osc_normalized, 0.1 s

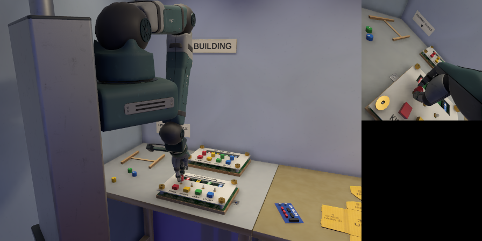R 361 219 62, 0 0 -100, 83 55 0, 5, tips 16 33 124, 16 62 125, 6 44 63. Base. Camera -223 -601 550, 56 79 -26, 81 -58 -1

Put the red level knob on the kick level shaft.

[-0.003, 0.000, -0.011, 0.000, 0.000, 0.000, 1.00, 0.000, 0.000, 0.000, 0.000, 0.000, 0.000, 0.000, 0.000, 0.000, 0.000, 0.000, 0.000]
